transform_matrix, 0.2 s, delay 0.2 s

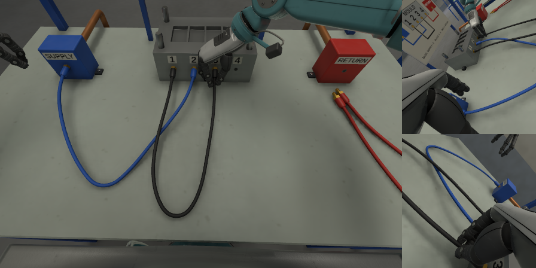R 558 -25 54, 4 -1 -100, 0 100 -1, 4, tips 17 35 126, 25 54 127, 7 53 127. L 448 420 166, 0 0 -100, -65 76 0, 96, tips 15 12 123, 21 -104 125, 4 -107 125. Base. Head 1 59. Camera 165 1 420, 52 1 -86, 2 -100 0
right matrix: -0.999 -0.004 0.035 0.558 -0.004 1.000 -0.006 -0.025 -0.035 -0.006 -0.999 0.054; gripper: 0.004; thumb: 0.017 0.035 0.126; index: 0.025 0.054 0.127; middle: 0.007 0.053 0.127
left matrix: -0.763 -0.646 0.004 0.448 -0.646 0.763 0.001 0.420 -0.004 -0.002 -1.000 0.166; gripper: 0.096; thumb: 0.015 0.012 0.123; index: 0.021 -0.104 0.125; middle: 0.004 -0.107 0.125
base: 0.000 0.000 0.000
head: 0.020 1.030

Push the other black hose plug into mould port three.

right matrix: -0.999 0.001 0.052 0.574 0.001 1.000 -0.004 -0.026 -0.052 -0.004 -0.999 0.055; gripper: 0.000; thumb: 0.021 0.082 0.099; index: 0.017 0.028 0.114; middle: 0.004 0.031 0.112
left matrix: -0.763 -0.646 0.002 0.450 -0.646 0.763 0.001 0.420 -0.002 0.000 -1.000 0.165; index: 0.021 -0.106 0.124
head: 0.019 1.029
